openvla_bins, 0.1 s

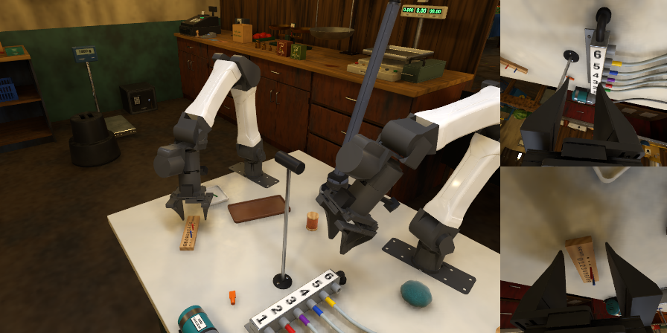R -157 141 939, 1 98 20, 100 -1 0, 60. L 185 158 691, -53 78 34, 36 57 -74, 40. Camera 1394, -1 -88 -48

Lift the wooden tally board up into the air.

127 130 127 126 127 129 204 128 128 128 128 128 128 137
